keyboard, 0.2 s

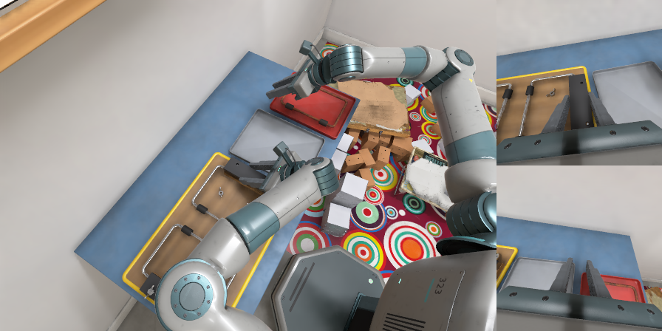R 101 606 568, -58 74 35, 51 0 86, 34. L 20 672 295, -58 74 35, 52 0 86, 47. Camera 735, 2 90 43, 100 -3 0

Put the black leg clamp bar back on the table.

L> f5 s1 x11
